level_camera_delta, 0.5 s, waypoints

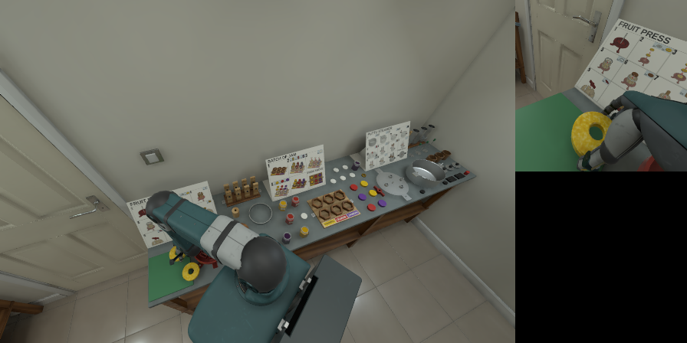R -425 1057 353, -28 94 -19, -58 -1 82, 55, tips 15 -1 125, 15 92 126, 6 45 63. Base. Head -53 49. Camera 1125, 0 75 66, 100 0 0

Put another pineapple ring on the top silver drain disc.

R596336529500520500485t501515501i501484501m500500500 B500500500 E500500
